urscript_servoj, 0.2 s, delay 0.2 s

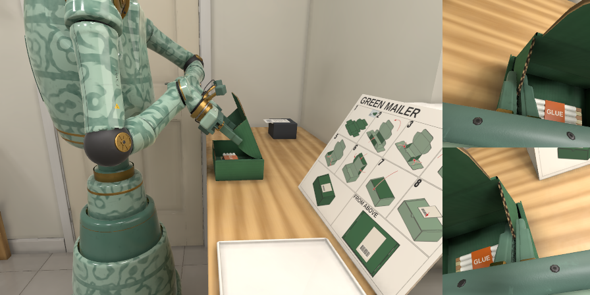R joints 4 22 -49 128 2 -104 94, 382 -135 125, 75 -13 -65, -20 -98 -3, 3. L joints 65 26 -109 122 37 -110 141, 408 62 124, 75 -7 -66, -7 -100 3, 2. Torso joints 384. Base. Camera 188 -922 346, 17 94 -29, 98 -18 0
servoj([0.0639, 0.3761, -0.8532, 2.2426, 0.0426, -1.8216, 1.6462]) # right
rq_move(249) # right
servoj([1.1346, 0.4528, -1.9014, 2.1281, 0.6401, -1.9144, 2.4638]) # left
rq_move(249) # left
set_torso([0.384])
set_base([0.000, 0.000, 0.0000])

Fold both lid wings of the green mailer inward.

servoj([0.0301, 0.4705, -1.1533, 1.8838, -0.7966, -1.5630, 2.1847]) # right
rq_move(255) # right
servoj([0.8067, 0.4016, -2.0152, 1.8343, -0.1158, -2.0192, 2.6862]) # left
rq_move(255) # left
